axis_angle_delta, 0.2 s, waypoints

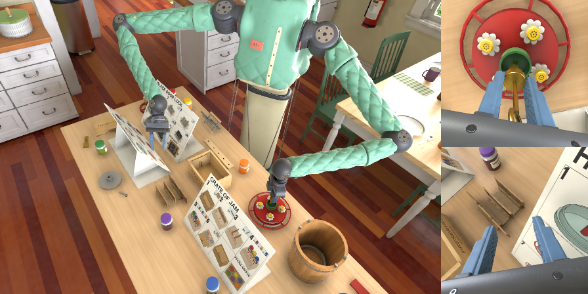R 653 -327 998, 61 29 -74, 42 -91 0, 46. L 622 268 911, 1 0 -100, 85 52 1, 26. Base. Camera 1440 302 2053, -64 -25 -73, -41 91 5

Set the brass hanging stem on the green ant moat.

right position: 0.0 0.0 0.0
left position: -0.1 0.1 -0.4; gripper: 0.0
base: 0.0 0.0 0.0
